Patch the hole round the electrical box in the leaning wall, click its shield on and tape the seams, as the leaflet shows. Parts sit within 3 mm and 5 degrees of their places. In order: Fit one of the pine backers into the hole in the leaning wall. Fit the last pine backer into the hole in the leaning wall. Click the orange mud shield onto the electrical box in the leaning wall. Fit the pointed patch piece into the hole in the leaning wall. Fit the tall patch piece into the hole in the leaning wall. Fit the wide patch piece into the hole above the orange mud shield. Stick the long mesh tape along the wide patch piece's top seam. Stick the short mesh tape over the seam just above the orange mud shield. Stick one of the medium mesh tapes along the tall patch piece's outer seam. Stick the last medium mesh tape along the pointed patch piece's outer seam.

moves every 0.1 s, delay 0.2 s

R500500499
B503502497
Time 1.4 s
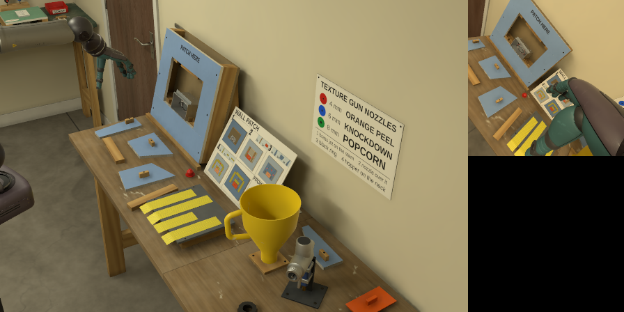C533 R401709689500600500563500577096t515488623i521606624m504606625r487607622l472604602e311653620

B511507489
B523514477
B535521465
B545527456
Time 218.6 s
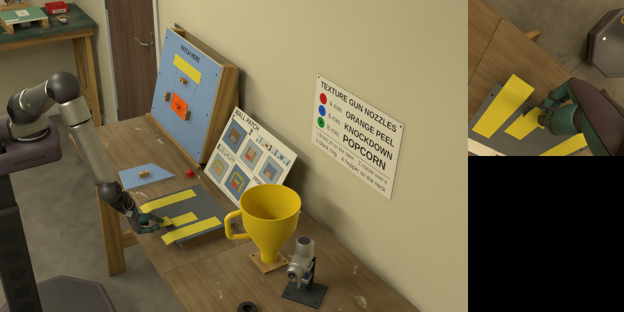C533 R439817643581535547470594483000t515541624i523553625m507552626r490540559l479539554e373691649

R532446519
R532447520r499501499l500501499
R529450518
R522460514500500499500
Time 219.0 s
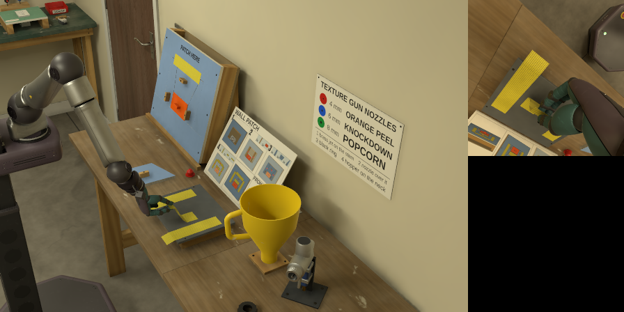C533 R449801648581535547470594483000t515542624i523553625m507553626r491541557l479540553e374682662

R515471510t501509497i499496498r500501499l500501499
R507484505
R503492503
hold
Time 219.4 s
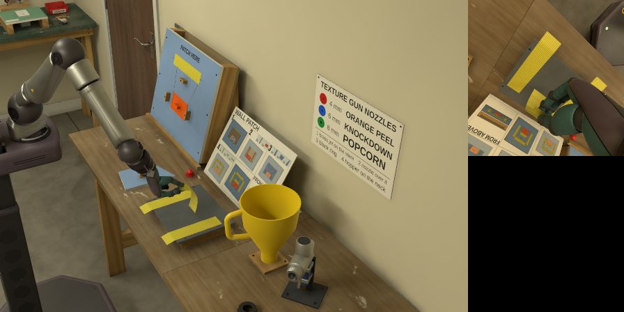C533 R456788653582534546470594483000t515542624i523553625m507552626r490542556l478542551e373677669

hold
hold
hold
hold
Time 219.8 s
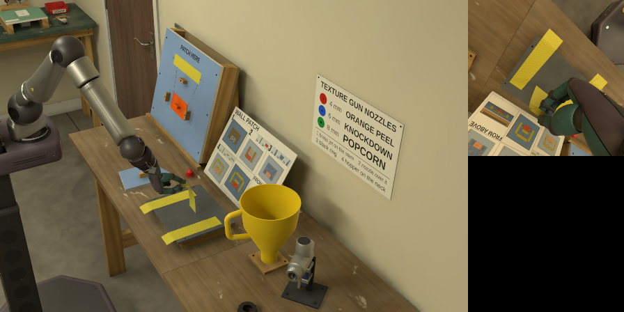C533 R457787653582534547471594483000t515542624i523553625m507552626r490542556l478542551e373677670

hold
R498499500m499493497
hold
hold
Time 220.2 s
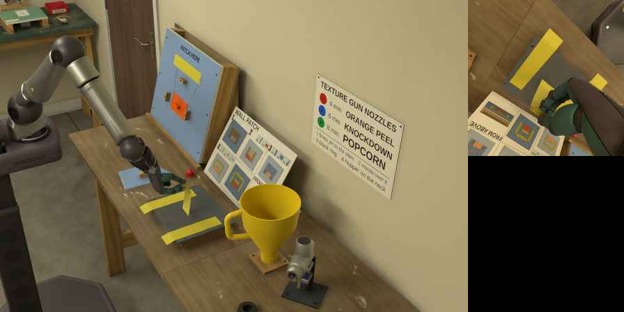C533 R457787653582534547471594483000t515542624i523553625m507552626r490542556l478542551e373677670

R496493502496494502500
R494487505491487504500
R491480511486478507500
R489477519482473508500
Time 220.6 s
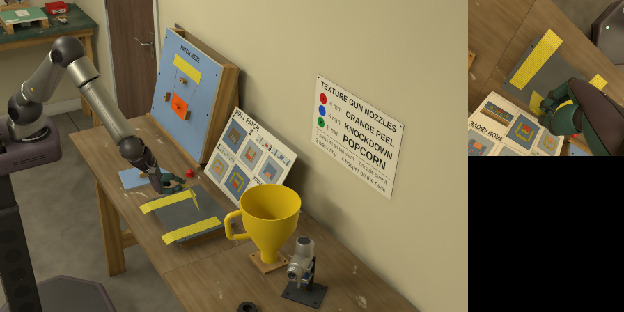C533 R456786653580536548470593480000t515541624i523554625m507552626r490542556l478542551e373676671

R485477530480470509500
R482478541479469510500
R478480553479469510500
R476481563479469510500
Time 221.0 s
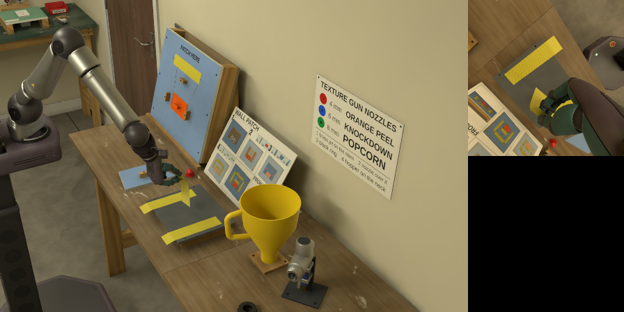C533 R452780660560553560472584454000t515541624i523554625m507552626r490543556l478542551e371670683

R474483571480469510500
R473485577480469510500
R472488581481470509500
R473490583481470508500
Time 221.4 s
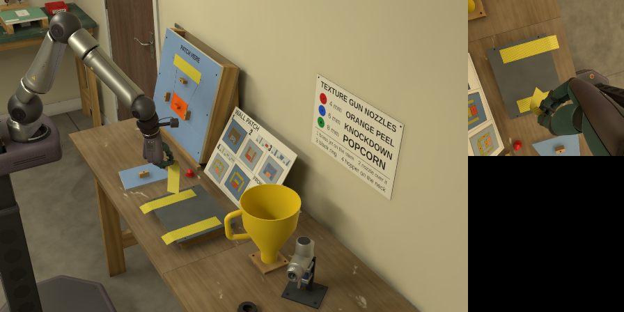C533 R444775681531572562484568428000t515541624i523554625m507552626r490543556l478542551e364664699

R473492584483472506500
R473494585486473503500i500497499m499493496
R473495583493475497500
R473497581501476490500
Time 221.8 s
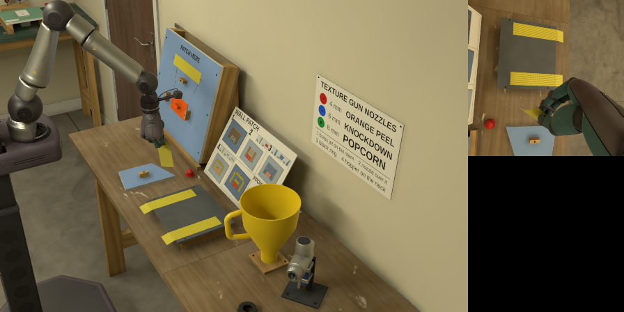C533 R434773707505586551505551414000t515541624i523554625m507552626r490543556l478542551e356661713

R473499578510477483500
R474500576516478478500
R476502574519479476500
R478502572521479475500
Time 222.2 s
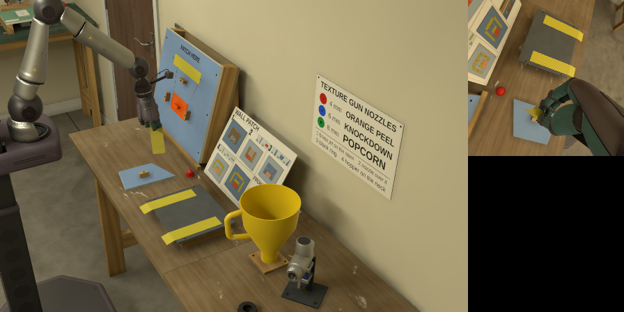C533 R426772734501585552534548419000t516541624i524554625m507551626r490543556l478542551e346657715

R481504569521479475500
R483504566521479474500
R487505562521480474500e535511492
R490504559521480474500e547518497
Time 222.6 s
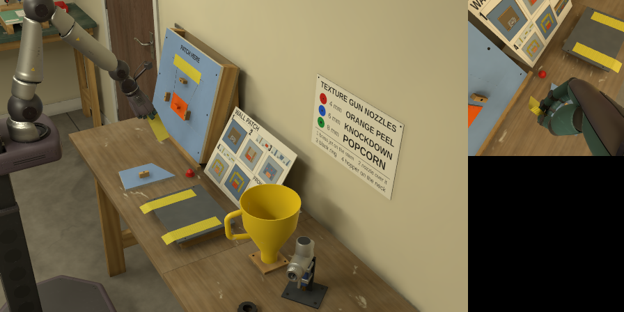C533 R419773759508570571565550443000t516541624i524554625m507551626r490543556l478542551e345656713

R493505556522479474500e557525504
R496505552522478474500
R500506545522478474500
R504507538522479474500
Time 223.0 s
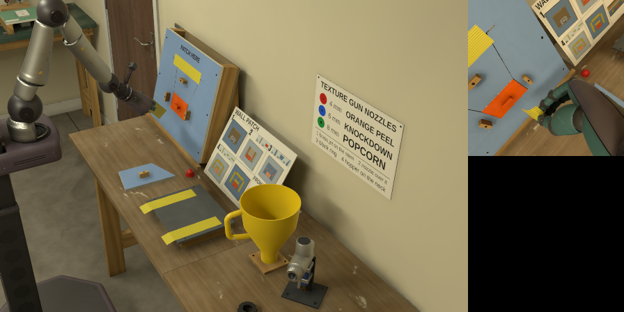C533 R416774779507551586588537471000t516541624i524554625m507551626r490543556l478542551e361663713

R508507531521482476500
R512508523520486478500
R517508516517494482500
R520508510515502487500
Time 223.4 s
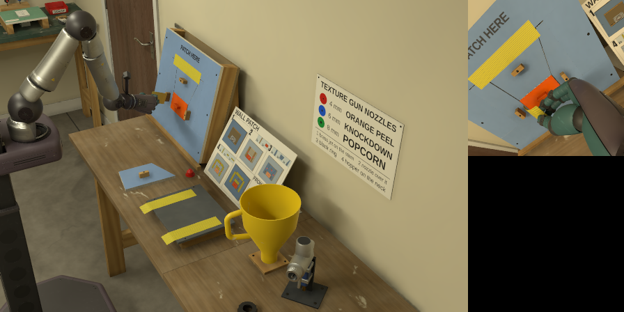C533 R417775794496527596599512501000t516541624i524554625m507551626r490543556l478542551e381679716

R521508507512512493500
R520507505510519497500
R519507504508524500500
R517506503506525501500
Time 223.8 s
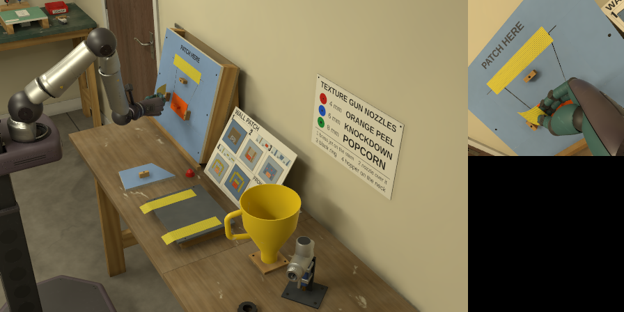C533 R424778797506512599600500494000t516541624i524554625m507551626r490543556l478542551e391691720

R513506502505524501500
R510505501503522501500
R506503501502518501500
R504502500501513501500
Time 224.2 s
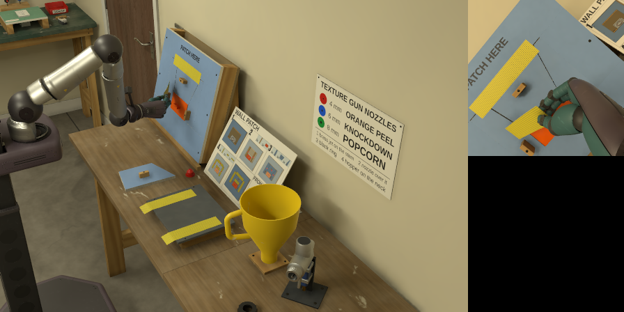C533 R430779798529507596596502471000t516541624i524554625m507551626r490543556l478542551e393698726

R502501500501508501500
hold
hold
R499499499
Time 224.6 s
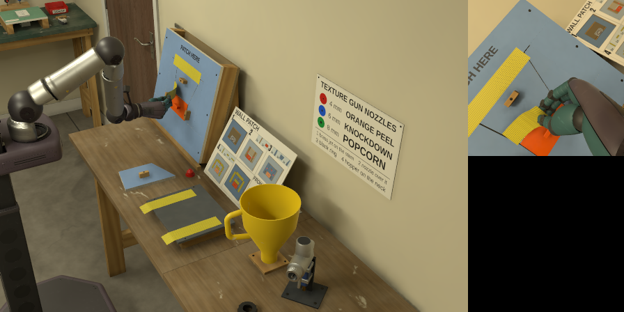C533 R432780798542506590590503457000t516541624i524554625m507551626r490543556l478542551e393700728

hold
hold
hold
hold
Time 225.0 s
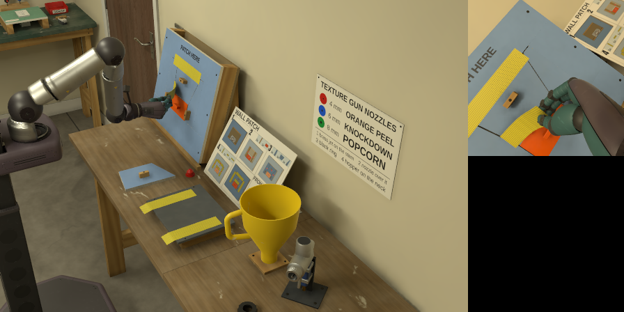C533 R432780798543506590590504457000t516541624i524554625m507551626r490543556l478542551e393700729

R500499498
hold
hold
R502495498498499501500
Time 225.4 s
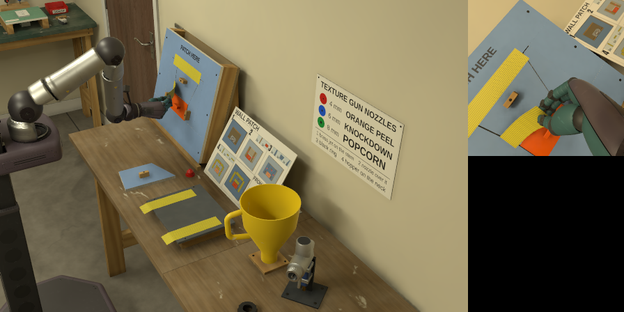C533 R432780798543506590590504457000t516541624i524554625m507551626r490543556l478542551e393700728

R504492499495499502500
R506488499492498503500
R506488499491498503500
R506488499492498503500
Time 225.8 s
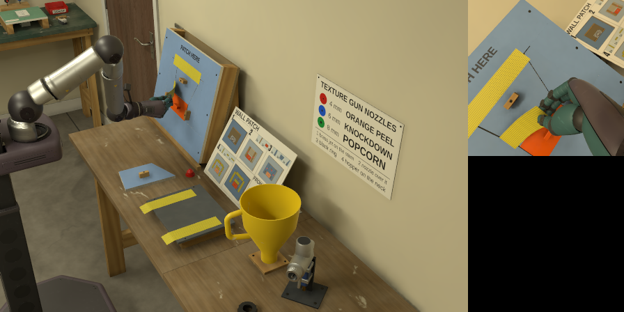C533 R433779798542510590591503458000t516541624i524554625m507551626r490543556l478542551e391696727

R505491499493499502500
R503494499
hold
hold
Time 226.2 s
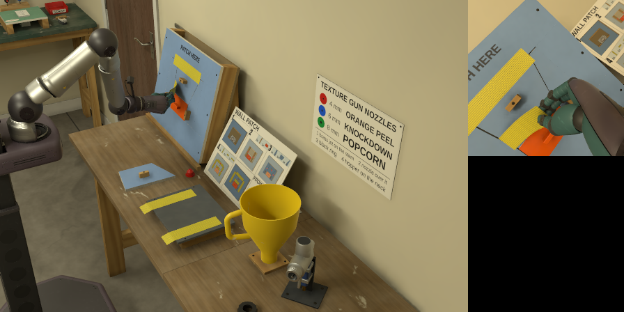C533 R435776798540519590591502459000t516541624i524554625m507551626r490543556l478542551e388690725

hold
R499499498500500501500
R500500498
hold
R500500497500500501500
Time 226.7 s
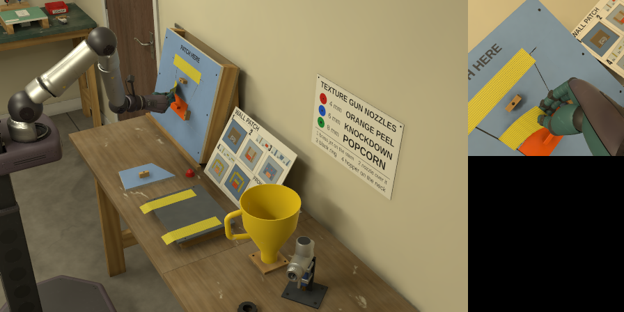C533 R435776798540520590591503459000t516541624i524554625m507551626r490543556l478542551e388689724

R500500498
R500500498500500501500
hold
hold
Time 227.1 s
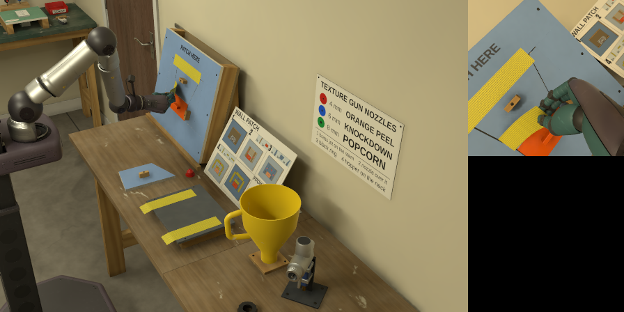C533 R435776798540520590591504459000t516541624i524554625m507551626r490543556l478542551e388689724

hold
R500499498
hold
R503500498
R506500499
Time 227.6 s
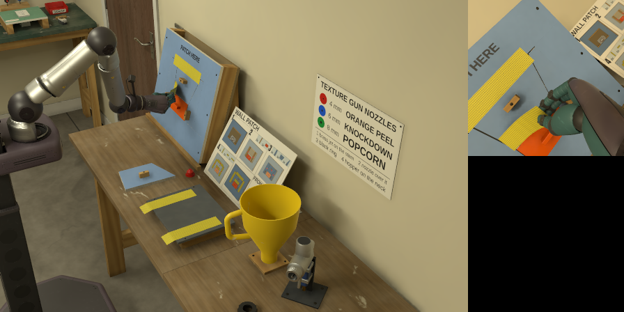C533 R435776798539520590591504459000t516541624i524554625m507551626r490543556l478542551e388689724

R510501499
R511502499
R511502499
R511502500
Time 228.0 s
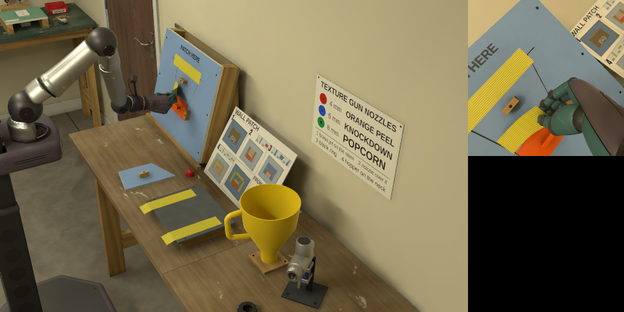C533 R438777798539520590591504459000t516541624i524554625m507551626r490543556l478542551e388690724

R512502501
R513502502
R513503504
R514503505
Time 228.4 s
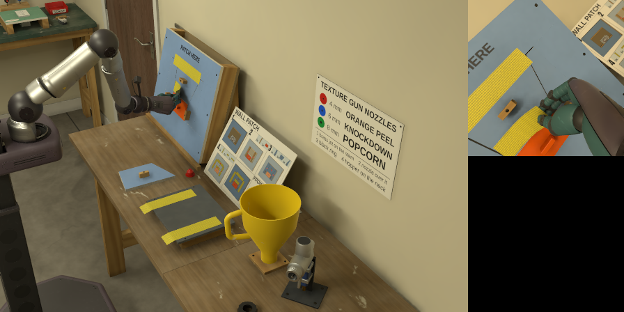C533 R443778798539520590591504459000t516541624i524554625m507551626r490543556l478542551e389691723

R511503505
R508502505
hold
hold
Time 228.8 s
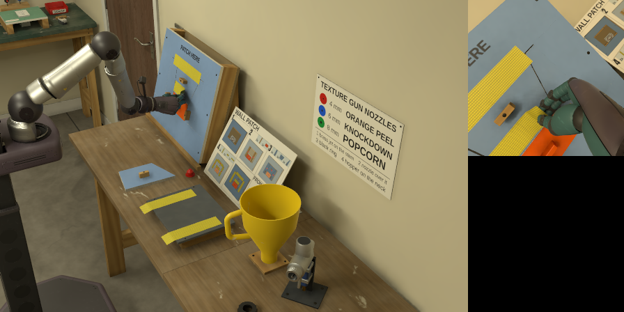C533 R446779800539520590591504459000t516541624i524554625m507551626r490543556l478542551e391693724

hold
R500499499
hold
hold
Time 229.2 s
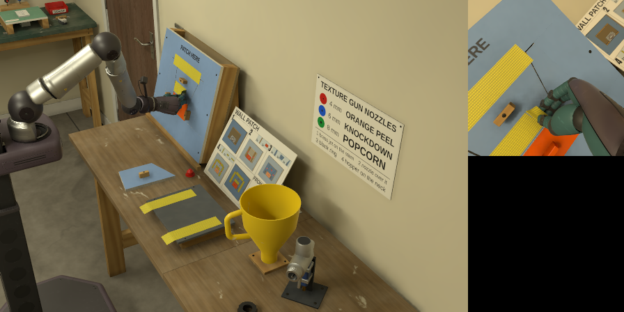C533 R446779801539520590591504459000t516541624i524554625m507551626r490543556l478542551e391694724

Rt501504498i500498499m499497498
Rt500501500i500500501m500499500
Rt500498500i500502500m500502500
Rt500496500i500504500m501505500
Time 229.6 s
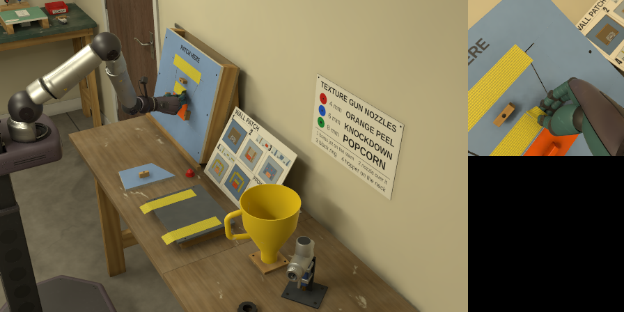C533 R447779801539520590591504459000t516541624i524554625m507551625r490543556l478542551e391694724

Rt500492499i500509499m500511499r500499502l500499501
Rt500492500i500509500m500512500r500497503l501498505
Rt500495500i500506500m499510500r500498506l500499503
Rm499506500r500499504l501499506
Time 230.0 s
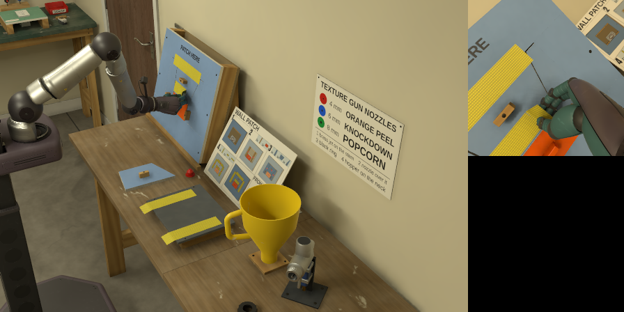C533 R447779801539521590591504459012t515534624i524562625m507560625r490541558l478541552e391694724

R501498495r500500503l500499504
R504499491m500498500r500500502
R507499485m500496500r500500502
R509499480r500500502l501500501
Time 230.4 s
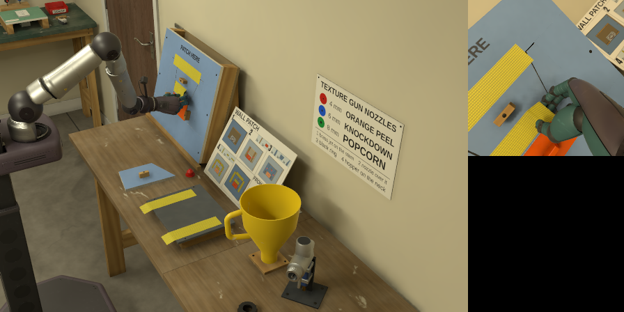C533 R447779801539520590591504459018t516532624i524564625m506565625r490540562l478539558e391694724

R510499478r500500502l501500501
R508499481501500500500i500498500r500500502
R506500488r500500502
hold
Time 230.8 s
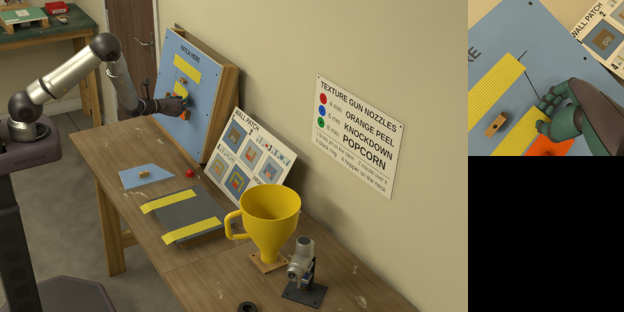C533 R450779794540520590591504459015t515532624i524563625m506562625r490540565l479539559e392693720

Ri500499500
hold
hold
R494496510501501504500
R488493521502503507500
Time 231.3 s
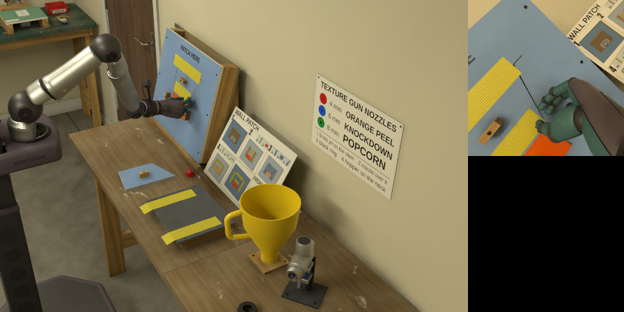C533 R451779793539520590591504459015t515532624i524562625m506562625r490540566l479539559e392693719

R485492532503503509500
R486494534502503508500
R490497530
R494500525
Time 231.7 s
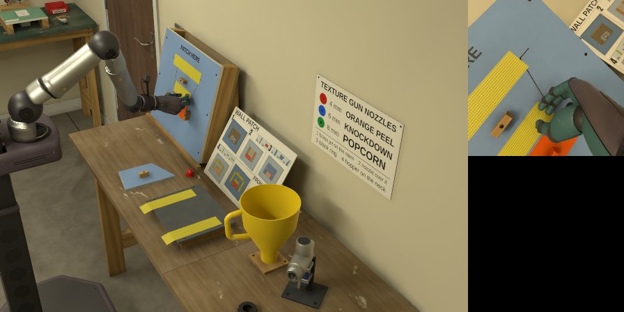C533 R448777801540521589589513457015t515532624i524562625m506562625r490540566l479539559e390692723

R492500525
R487500529
R482499534m500501501
R480500538
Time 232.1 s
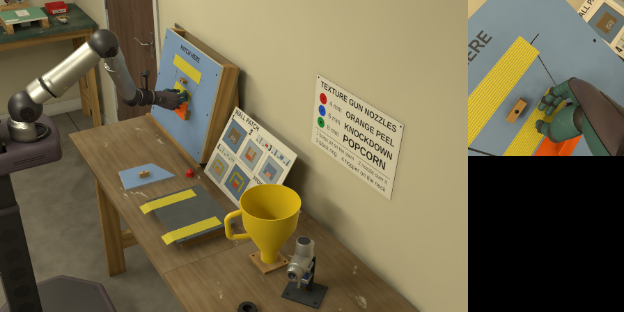C533 R445777810541522589588515456014t515532624i524561625m506560624r490540566l479539559e388693728

R479500538m501502502
R478500538m501503502
R478499536
R479498533m500504501
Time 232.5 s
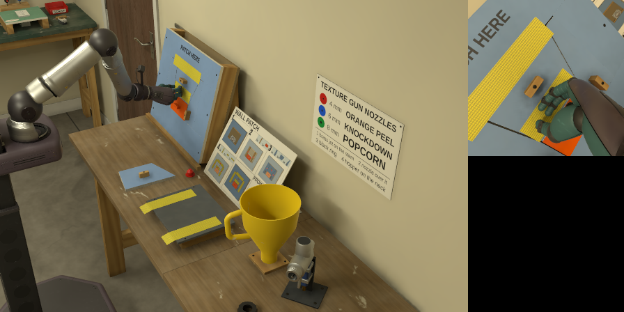C533 R437778823541522589588514455013t516532624i524561625m507560625r490540566l479539559e386695737

R481497524
R483497513m500503501
R488497504
Rm500499500
